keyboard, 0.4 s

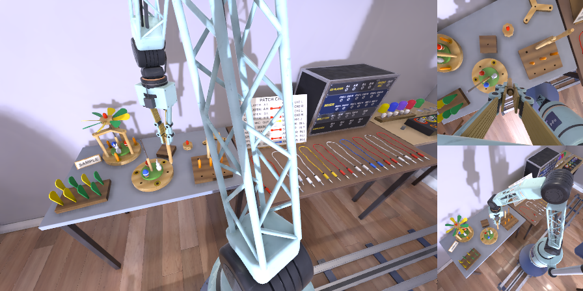R -231 457 598, -2 100 -4, 95 0 -31, 16. Base. Camera 722, 0 64 77, 100 0 0

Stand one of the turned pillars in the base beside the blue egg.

> a91 f21 s57 i3 q32 j1 x7
